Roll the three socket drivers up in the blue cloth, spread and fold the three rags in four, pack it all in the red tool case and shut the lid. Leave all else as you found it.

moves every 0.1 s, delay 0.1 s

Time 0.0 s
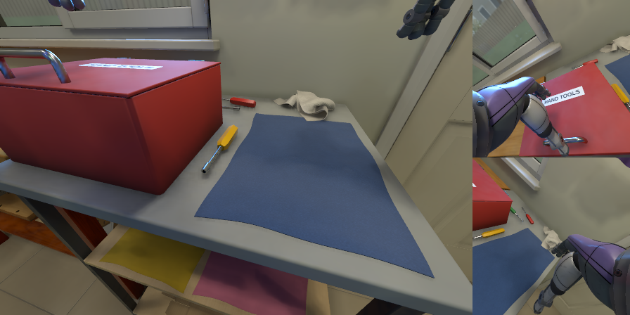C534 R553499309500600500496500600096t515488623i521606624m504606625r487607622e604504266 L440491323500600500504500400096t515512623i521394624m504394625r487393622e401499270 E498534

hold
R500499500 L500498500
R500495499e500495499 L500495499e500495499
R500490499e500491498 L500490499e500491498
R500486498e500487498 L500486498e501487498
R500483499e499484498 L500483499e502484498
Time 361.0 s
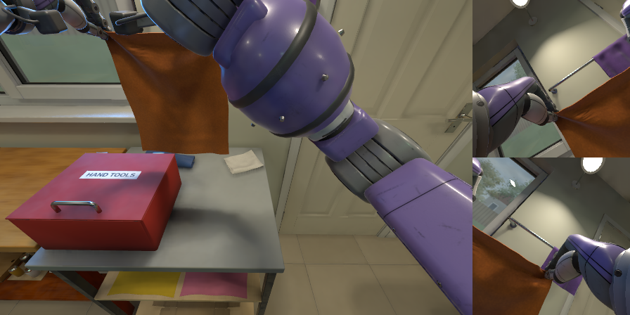C536 R486503358501557582501418557000t515541625i520551626m504549626r487546621e546541305 L433503358500557582500582443000t515459625i523451625m504451626r488453622e379527261 E500536

hold
hold
hold
hold
hold
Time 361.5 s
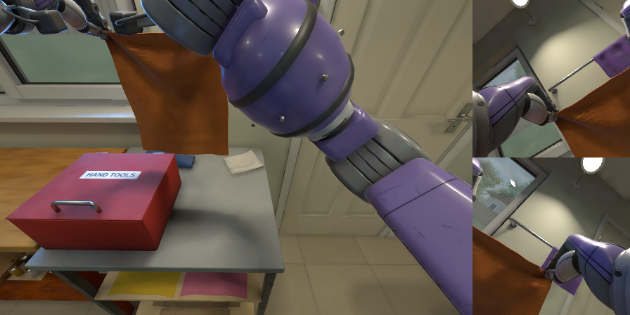C536 R486503358501557582501418557000t515541625i520551626m504549626r487546621e546541305 L433503358500557582500582443000t515459625i523451625m504451626r488453622e379527261 E500536

hold
hold
hold
hold
hold
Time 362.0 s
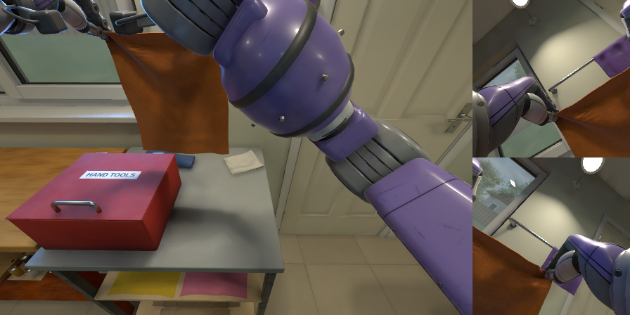C536 R486503358501557582501418557000t515541625i520551626m504549626r487546621e546541305 L433503358500557582500582443000t515459625i523451625m504451626r488453622e379527261 E500536

hold
hold
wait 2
R505501502 L505501502
R509501504499500500500 L509501504499500500500
R513502507 L513502506
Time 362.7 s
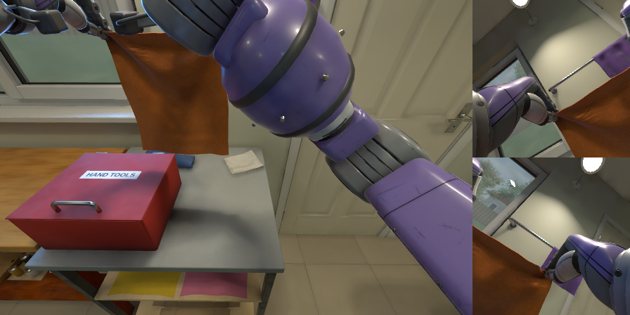C536 R486503358501557582501418557000t515541625i520551626m504549626r487546621e547541305 L434503359500557582500582443000t515459625i523451625m504451626r488453622e379527262 E500536

R514503507499500500500 L514503507499500500500
R516505508498500500500 L515504508499500500500
R516504508 L516505508498500500500
R518505509498500500500 L517505509498500500500
R517506509 L518506509
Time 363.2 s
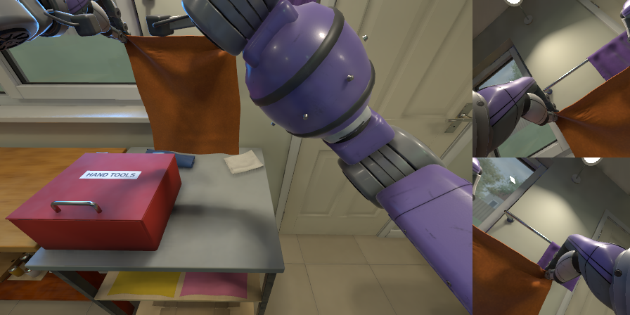C536 R494504362501559581501419559000t515541625i520551626m504549626r487546621e552544304 L441504362500559580500580441000t515459625i523451625m504451626r488453622e383526269 E500536

R518506509498500500500 L518506509498500500500
R517506509 L518507509
R517507509498500500500e516504497 L517507509498500500500e511496513
R516507510e516503497 L516508510
R516507510498500500500 L515507510499500500500
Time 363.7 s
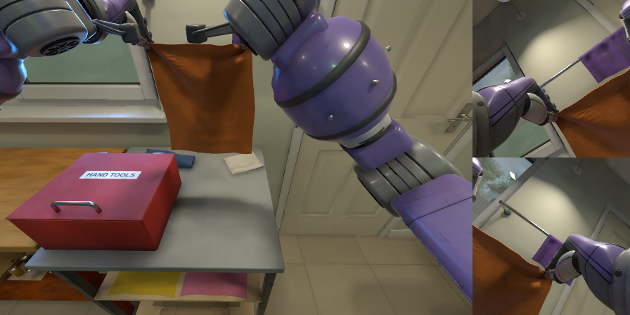C536 R503508367500562579500421562000t515541625i520551626m504549626r487546621e559547303 L450508367500562579500579438000t515459625i523451625m504451626r488453622e389525276 E500536

R515508509 L514508509498500500500
R513508509498500500500 L512507509
R512508509 L511508508498500500500
R510509508498500500500 L510509508
R509510508 L509510508498500500500
